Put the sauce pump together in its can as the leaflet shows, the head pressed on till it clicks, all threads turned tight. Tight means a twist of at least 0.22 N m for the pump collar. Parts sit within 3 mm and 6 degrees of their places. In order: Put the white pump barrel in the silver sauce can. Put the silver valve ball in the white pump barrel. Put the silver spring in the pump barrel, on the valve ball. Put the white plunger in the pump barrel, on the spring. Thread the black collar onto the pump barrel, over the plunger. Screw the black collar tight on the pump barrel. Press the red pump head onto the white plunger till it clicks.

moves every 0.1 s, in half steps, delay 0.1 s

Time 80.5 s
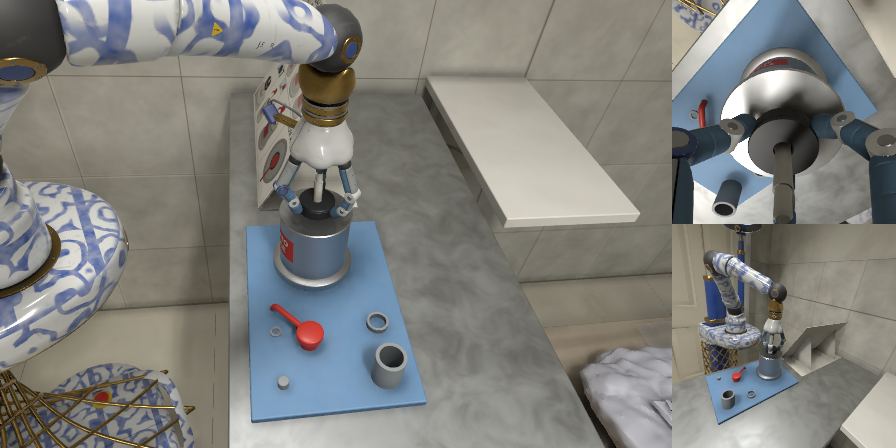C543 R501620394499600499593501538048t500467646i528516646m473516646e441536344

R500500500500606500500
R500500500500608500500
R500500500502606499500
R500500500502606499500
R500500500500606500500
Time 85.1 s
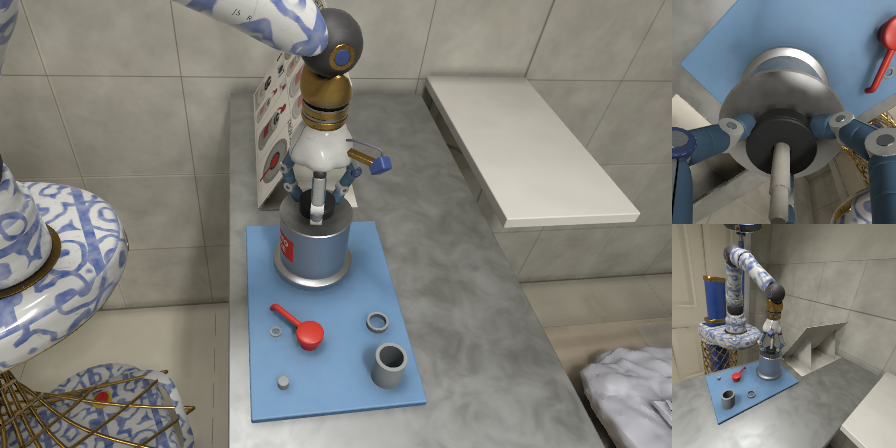C543 R501621394498600502414499449048t500467646i527515645m472516646e433524365

hold
hold
hold
hold
hold
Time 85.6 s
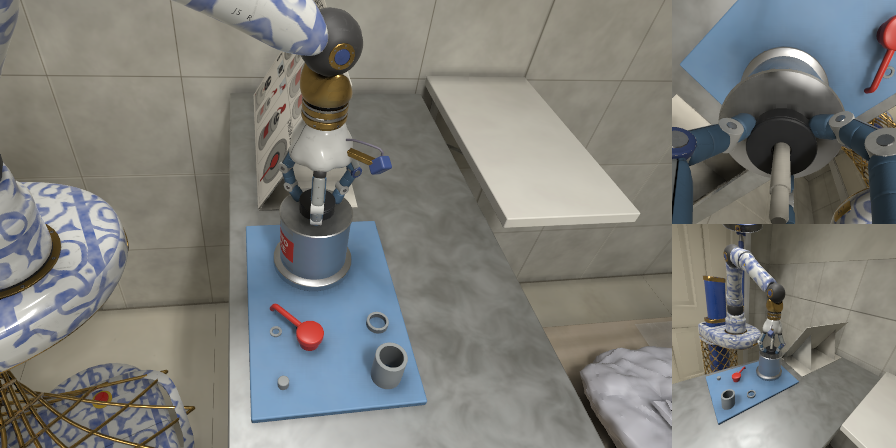C543 R501621394498600502414499449048t500467646i527515645m472516646e433524365

R500498496500502500500
hold
R500498496500504500500
hold
hold
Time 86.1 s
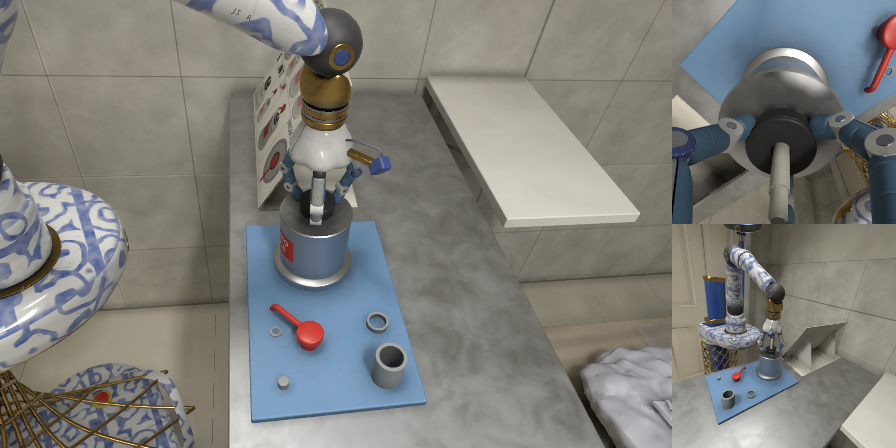C543 R501621394498600502413499450048t500466646i527515645m472516646e433524365

hold
R502498495503502501500
Rt500511497i489499497m509486495
hold
R500498496
hold
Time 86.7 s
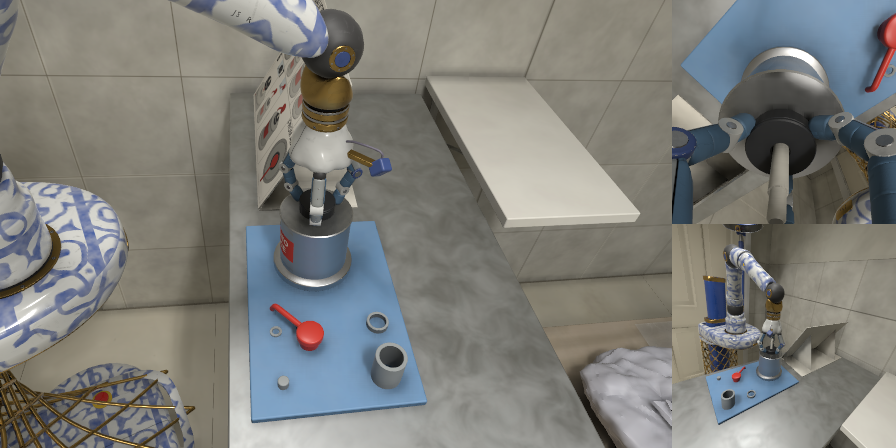C543 R501621394498600503413499450048t500466646i526515645m471515646e433524364

hold
R500498496500504500500
R499498494
hold
Ri491498498m511488495
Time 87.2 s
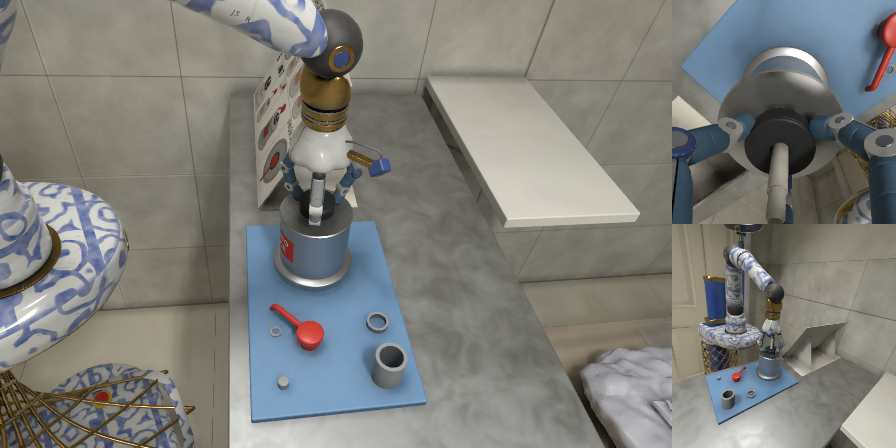C543 R501621393498600503413499451048t500466646i526515645m471514646e433524364

hold
hold
R499500498500500500500
hold
hold
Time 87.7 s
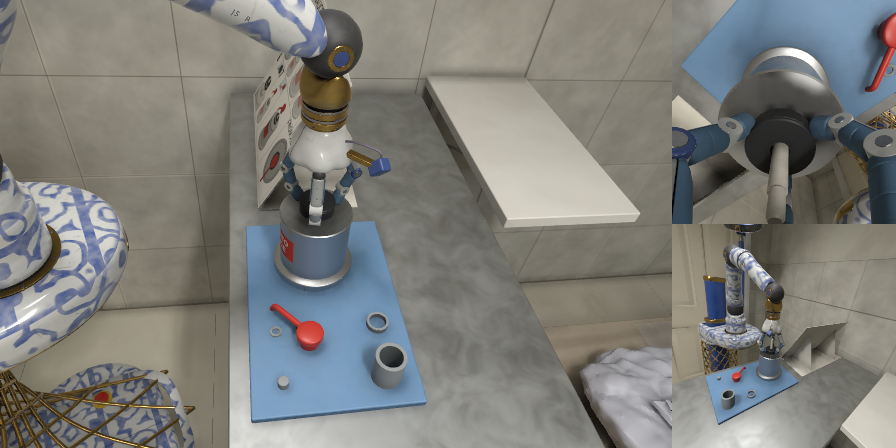C543 R501621393498600503413500451048t500466646i526515646m471514646e432524364

hold
R500500500500500500500t500512496i492497498m512489495
hold
hold
hold
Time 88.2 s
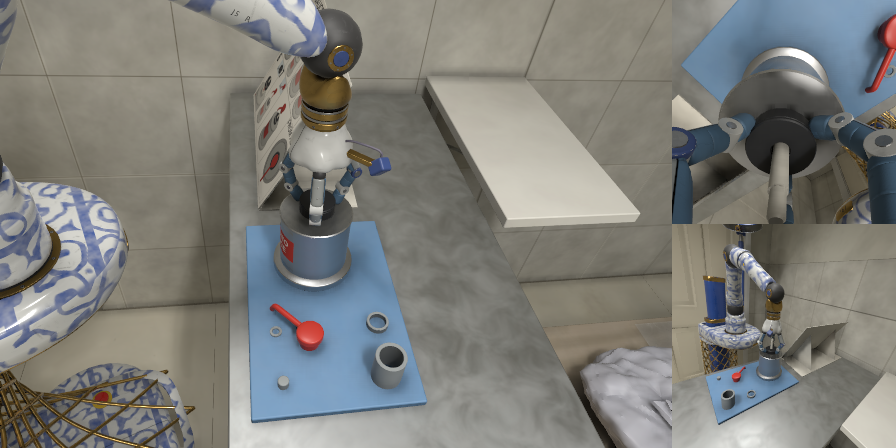C543 R501621394498600503413500450048t500466646i526515646m471515646e433524364

R500498496500504500500t500508498i494497499m508492497
R501496493t500502499i498499499m502498499
R501496493503504501500t500499500i500501500m499500500
Rt500499500i501501500m499500500
Rt500499500i502502500m499500500
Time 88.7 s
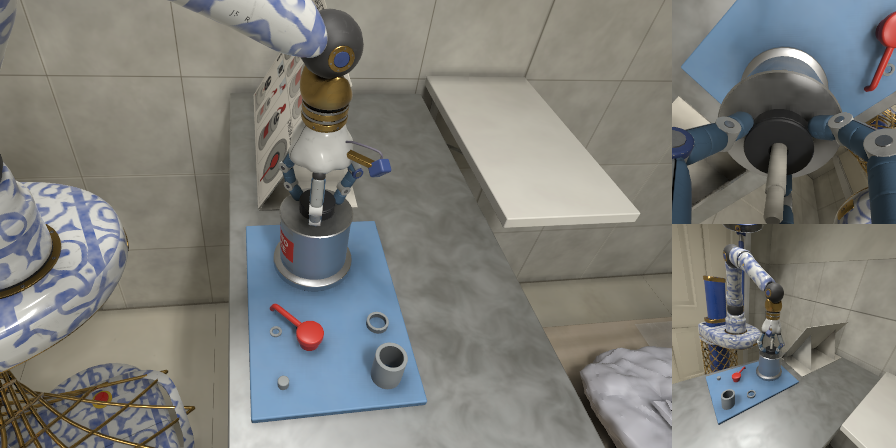C543 R501620393498600503413500451051t500464646i526515646m469516647e432524364

R499494498t500499499i503502500m500501499
R498476501t500497499i504502500m498502499
R498454501498498501500
R498442492497490499500t500499500e484492490
R500446478499482498500i503501500m499501500e485496474
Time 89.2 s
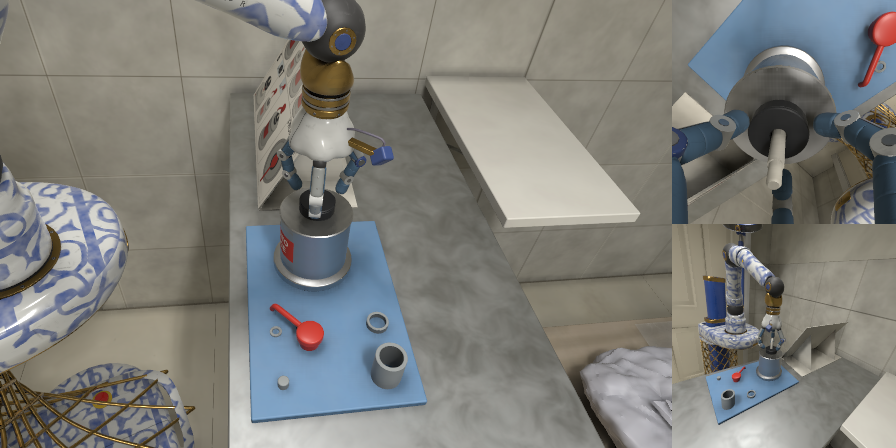C543 R500614393498600503413499451059t500460646i530518646m466517646e431523364

R501468453500474500500t500501501m500502501e491502460
R501498435498468501500i503501501e496506455
R505530415497454499500m500501500
R504554403497442499500e506520439
R503570401496438500500e511528428
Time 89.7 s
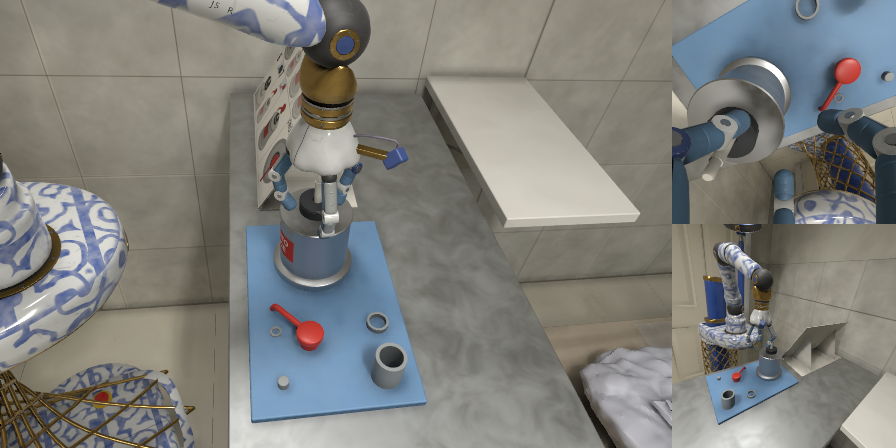C543 R501611379498600502429500430062t500461647i534519647m466519647e428524354

R504578407495438498500
R503582423496444497500
R501580439497454499500
R502564463497468499500
R501546484497482499500
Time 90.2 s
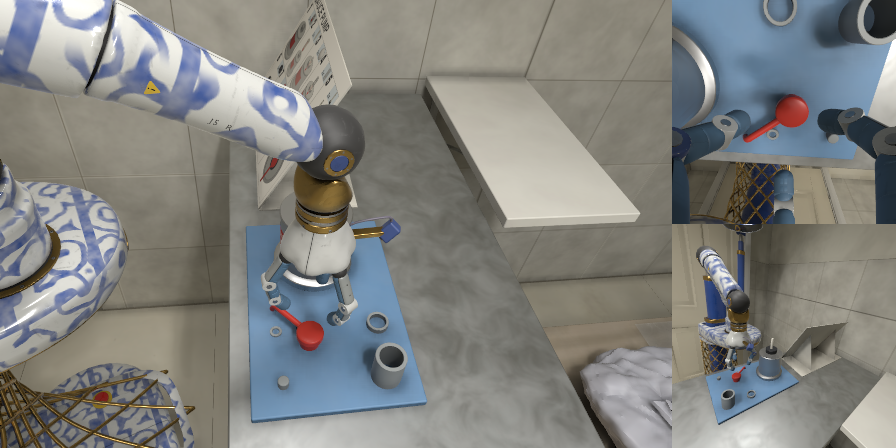C543 R502631358498600499474499404062t500461647i534519647m466519646e432532338

R498522496
R500506500500498500500
R500500500
hold
R500502500t500503500i497499500m502499500
R498514501498502501500t500505500i495498500m504498500e505510493
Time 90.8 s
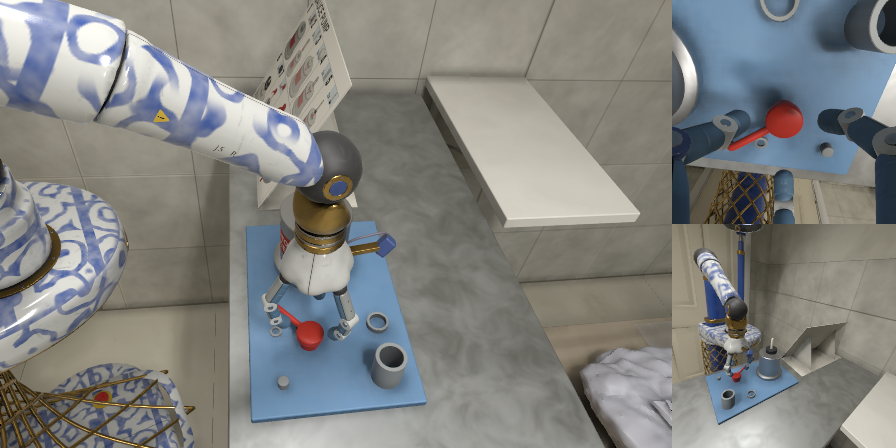C543 R502637355498600499482498402062t500461647i534519647m466519646e434535335

R498526501t500505500i495497500e510520484
R498534501t500501500i499499500m501500500e513520485
R500534500t500504499i494497498m505497499
R500532500t500501500i499500500m501499500
R500526500t500503499i496498499m503498499
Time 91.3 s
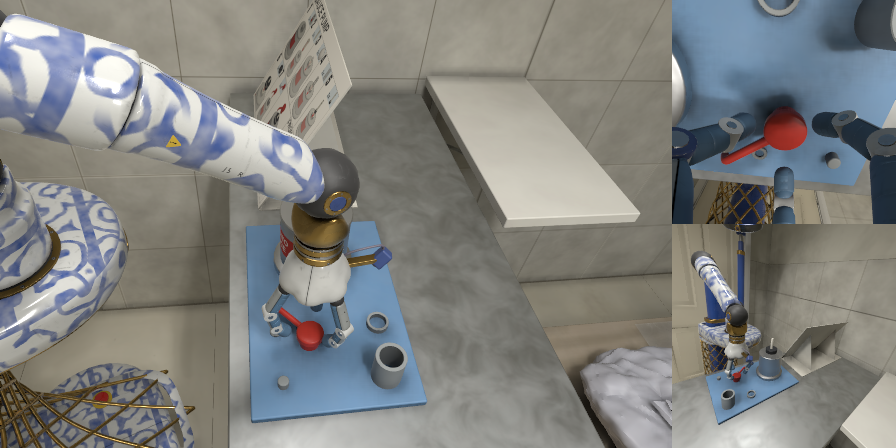C543 R502644355498600498481498402052t500467646i529517646m470517646e437539333

R500514500t500499501i502501501m500500501
hold
R500500500
Ri501500500
Rt500504500i497498500m503499500
Rt500510500i492495500m508496500
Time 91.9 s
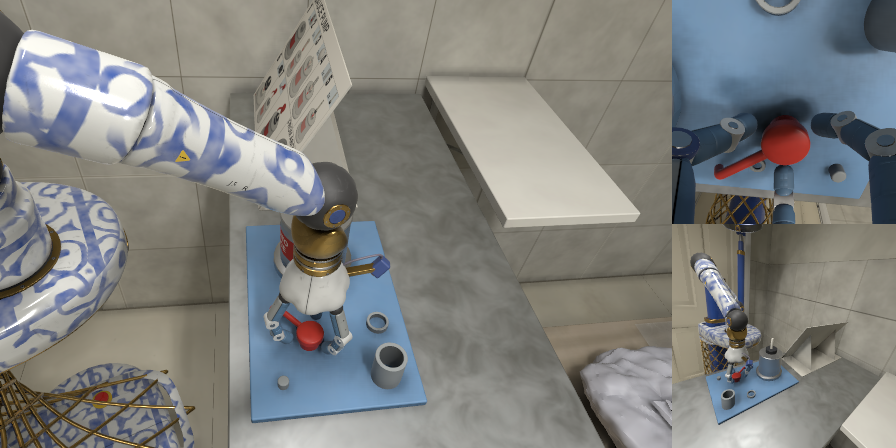C543 R502647356498600498481498402050t500467647i528517647m471516647e439540332

Rt500513500i489494500m511494500
Rt500506500i492496500m508495500
Rt500509495i488493494m512493494
Rt500521488i473484483m527484483
Rt500532480i462478469m538478469
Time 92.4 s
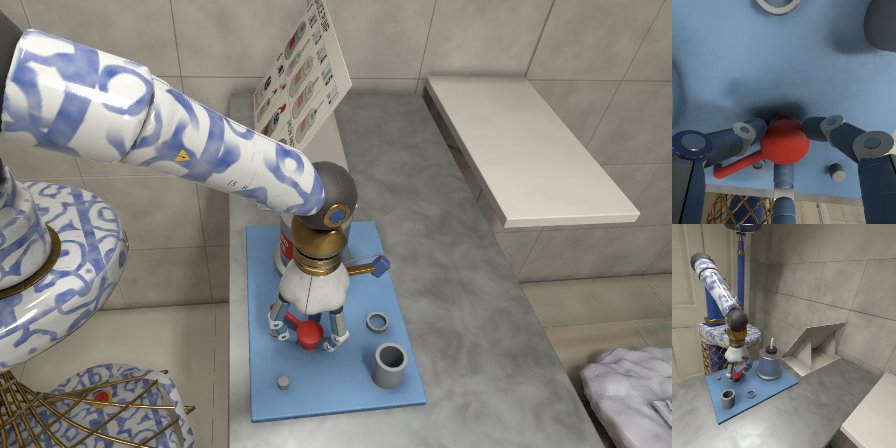C543 R502647356498600498481498402033t500476647i521512647m478512647e438540332

hold
R500496500500498500500i463479471m538479470
R499474503500494500500
R500448509500488500500
R499420525500476500500
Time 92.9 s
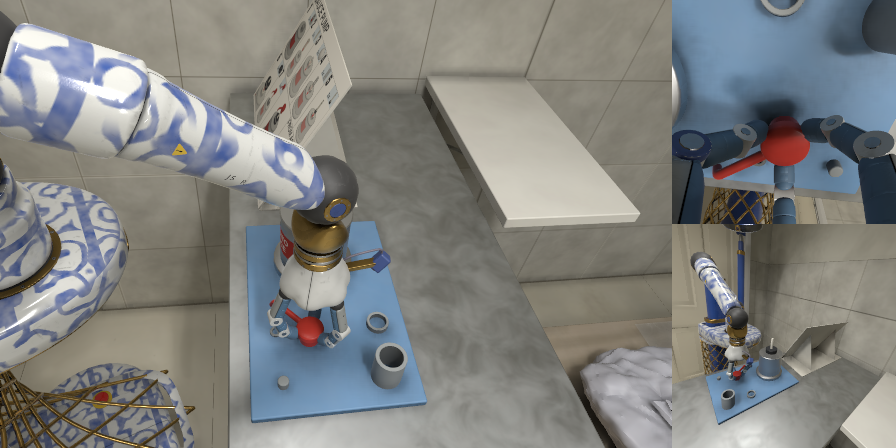C543 R502645356498600498483498401031t500478645i521512646m479513646e438540332

R499402543501464502500
R498394559501456502500
R498394568501452502500
R498396574501450502500
R498400579501448502500
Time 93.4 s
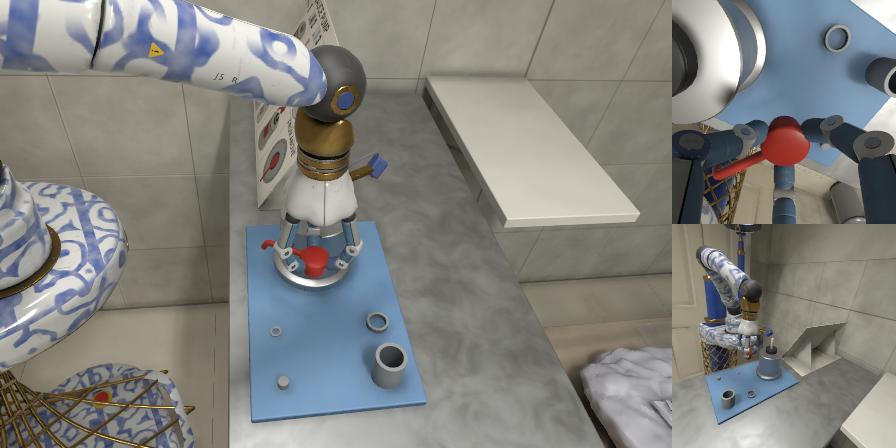C543 R501618369499600498520498402031t500478645i521512646m479513646e431532337

R498406583501450502500
R497412586501454502500
R497432580501462502500
R498456568503472501500
R500488545503482501500
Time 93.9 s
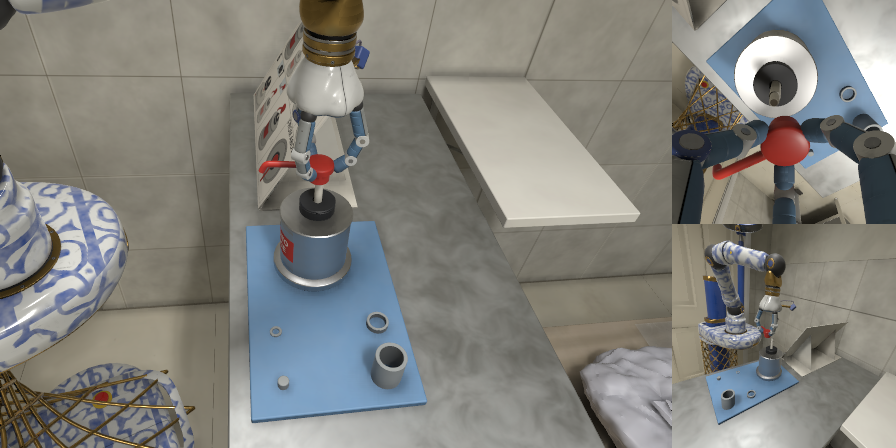C543 R501596390499600498557499418031t500478645i521512646m479513646e433529346

R501510524500490500500
R500514509500496500500
hold
hold
hold
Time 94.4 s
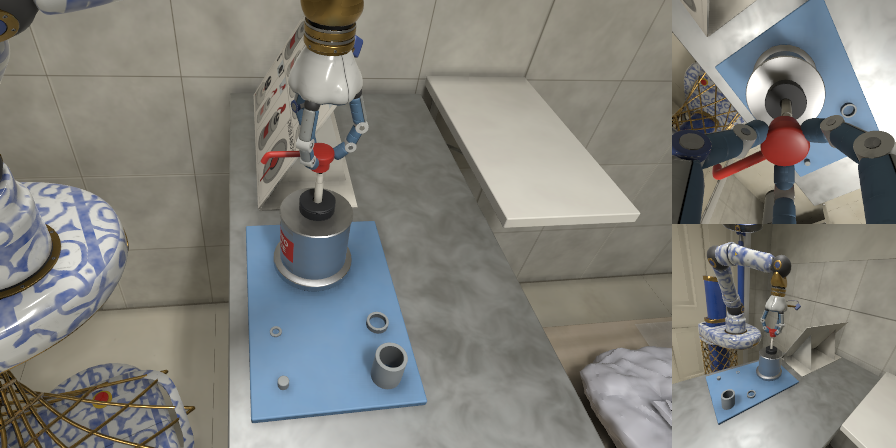C543 R501597395499600498562499422031t500478645i521512646m479513646e436530348

R502500499500498500500
R504504498t500529483
R504506498501498502500
R502508499
R502510499
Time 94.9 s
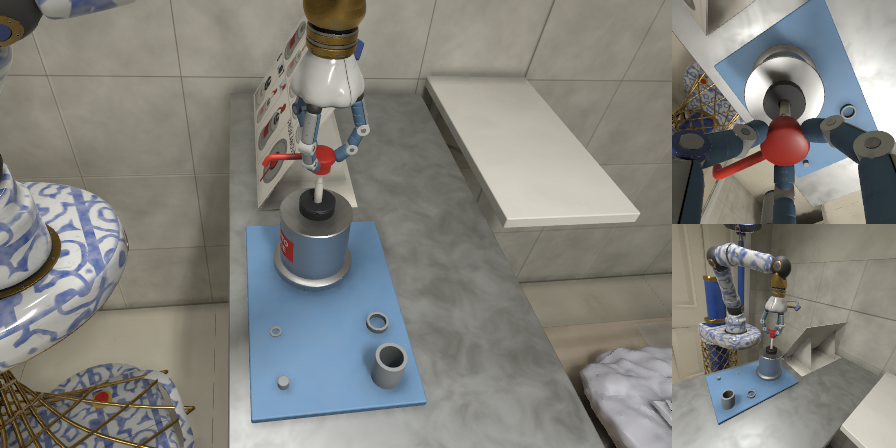C543 R501598394498600499563500423031t500478645i521512646m479513646e436531347

R500510500
R500510500
R500510500
R500510500
R500512500
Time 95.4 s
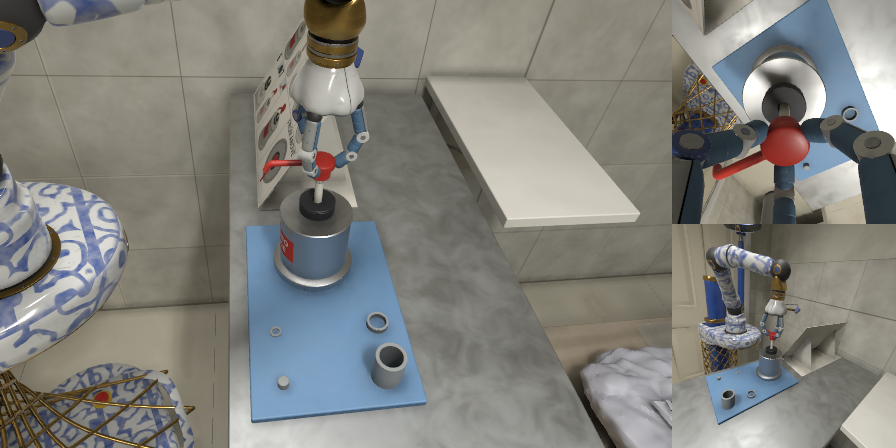C543 R501601394498600499563500423031t500478645i521512646m479513646e437532347

R500514500
R502516499
R502514499
R500516500
R500520500
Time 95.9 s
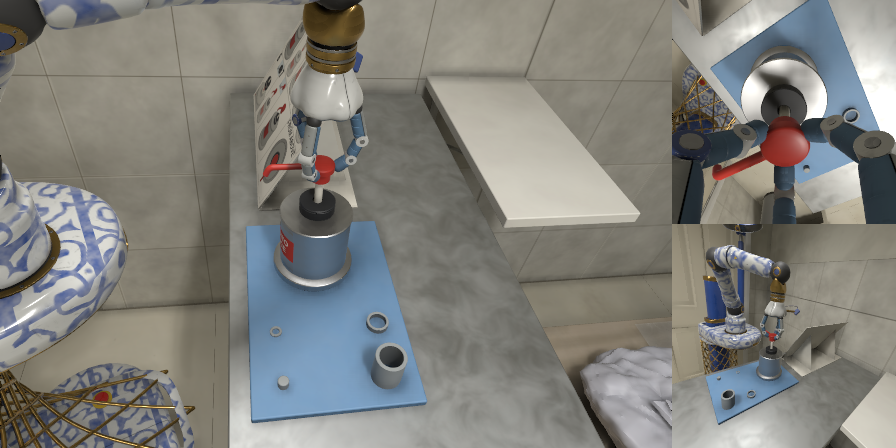C543 R501602394498600499563500423031t500478645i521512646m479513646e438532347

R502522499
R502524499t500530482
R502528499
R502528499
R501530497
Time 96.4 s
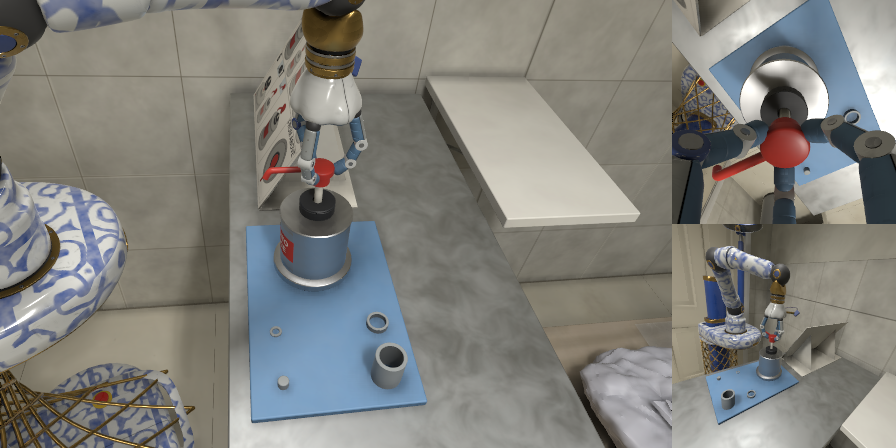C543 R501604395499600499563500423031t500478645i521512645m479513645e438532346

R502534499m537478472
R504500500500500500500
R504500498
hold
hold
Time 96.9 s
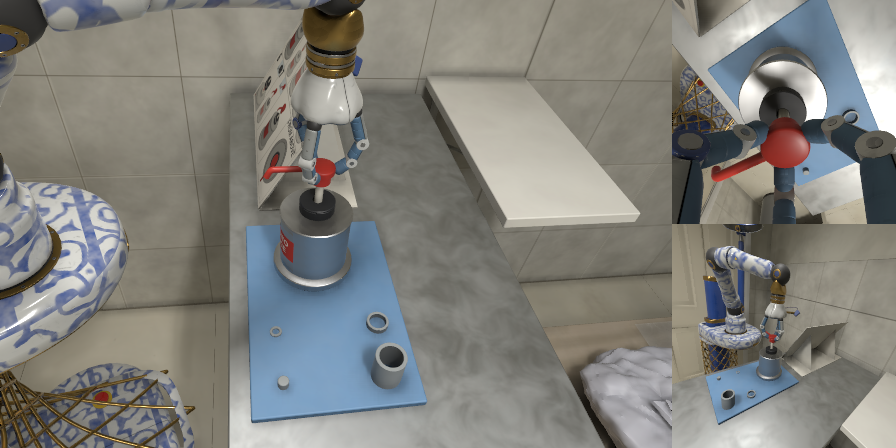C543 R502604395499600499563500423031t500478645i520512645m478513645e437532346

hold
hold
R500500500
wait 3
Rt500524487i469482480m531482480
Rt500510496i487492494m513492494
Rt500499500i500500501m500500501
Rt500499500i501500500m499500500
Rt500499500i501501500m499501500
Rt500499499i501501499m499501499
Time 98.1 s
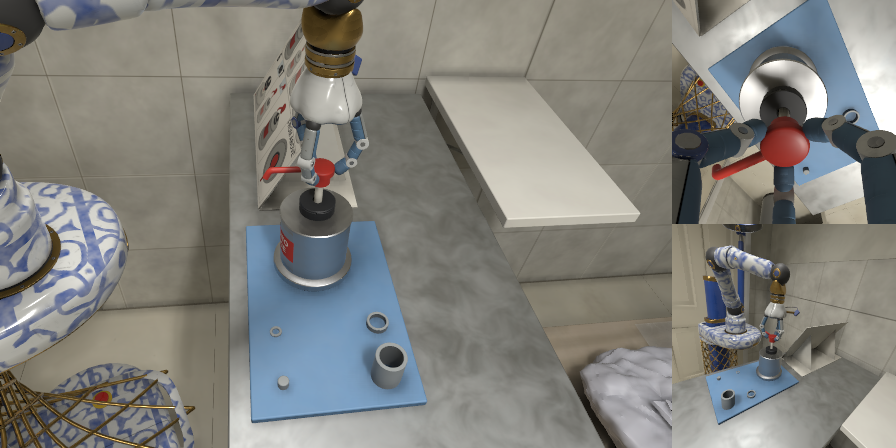C543 R502604394499600499563500423036t500475645i522513646m476514646e437532346

Rt500495500i504502500m497502500
Rt500493500i505503500m495503500
Rt500494501m496502501
Ri503501501m498501501
R500498500
R500482500501504497500t500499501
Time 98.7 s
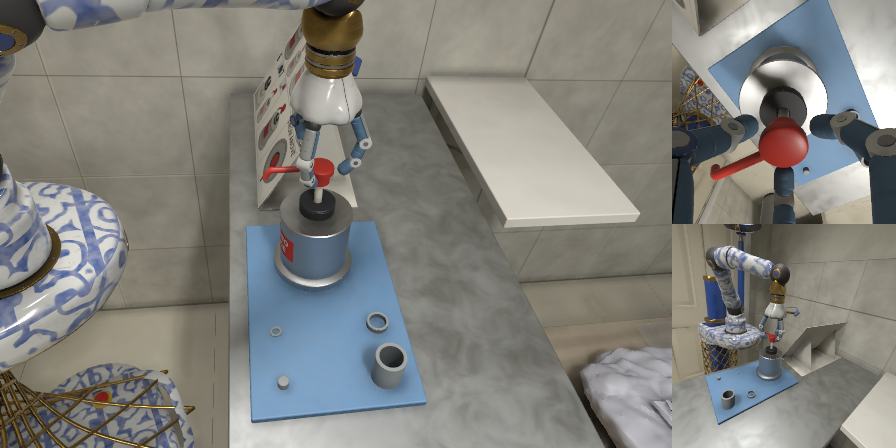C543 R502604394499600499563500423049t500468646i528516646m471517646e437532346

R498460496500510491500
R497440490501522475500
R497428481502536459500
R499434465507544450500
R502450454510544448500e368448527
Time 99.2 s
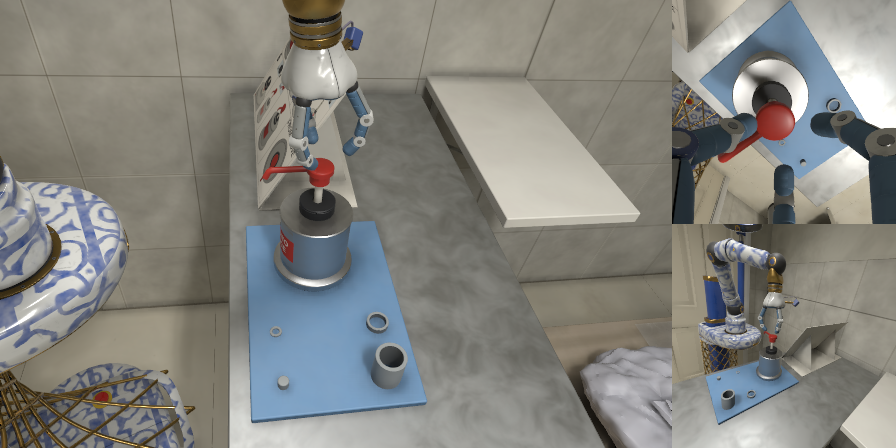C543 R502592392516599499549491413050t500467647i529516647m472516647e424523348

R507474446513540454500e387468515
R509494440517536456500e410484497
R510508433518534455500e421494485
R510518429523534451500e429498492
R508526438523530455500e443494516
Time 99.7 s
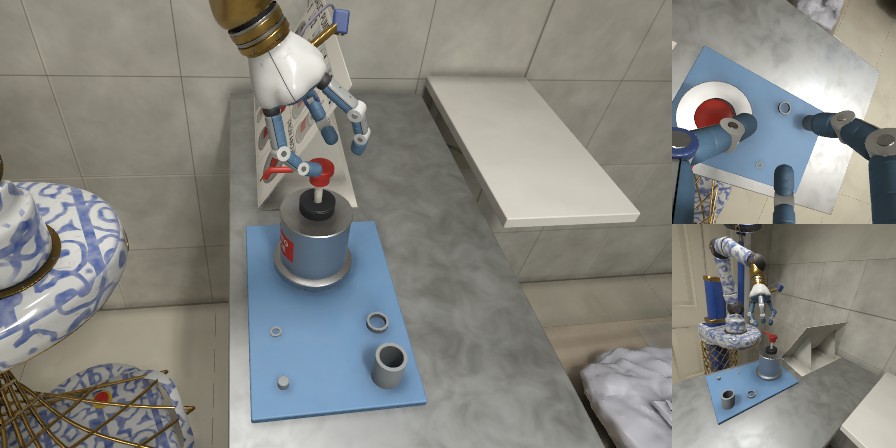C543 R505586378556583497510490401050t500467647i529516647m472516647e396515351

R505532460517520467500
R503528479511510481500
R500516491507504492500
hold
hold
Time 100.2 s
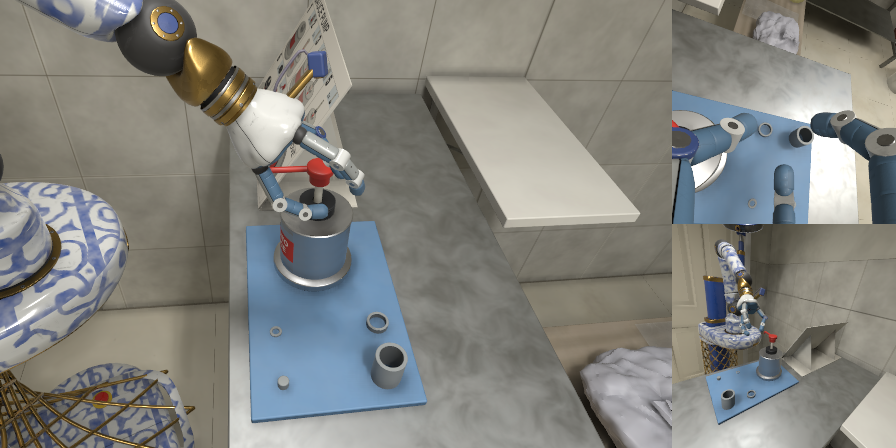C543 R506592369575567498493504400050t500467647i529516647m472516647e388513357

hold
hold
hold
hold
hold
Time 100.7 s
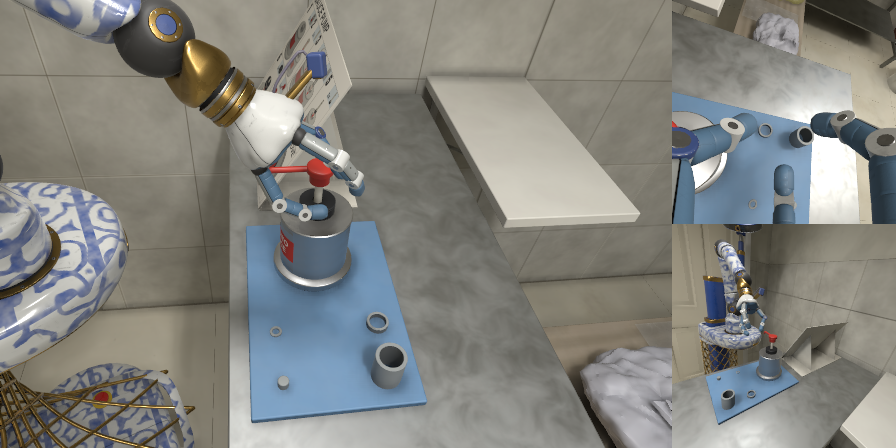C543 R506592369575566498493504400050t500467647i529516647m472516647e388513357

hold
hold
hold
hold
hold
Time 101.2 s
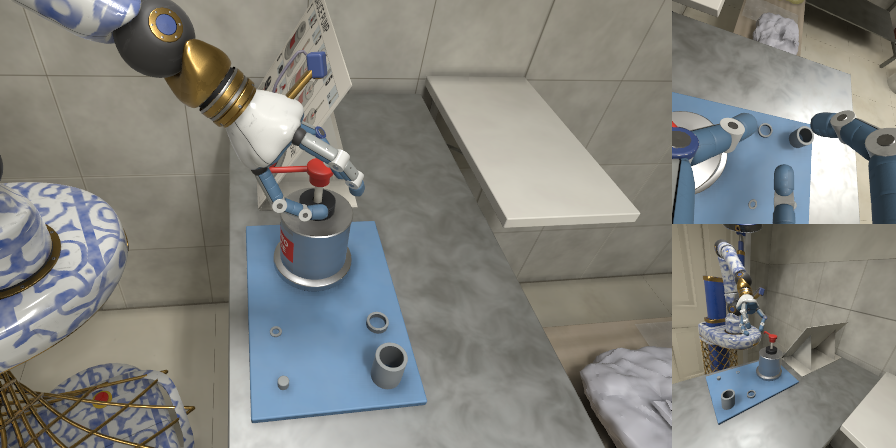C543 R506592369575566498493504400050t500467647i529516647m472516647e388513357

done
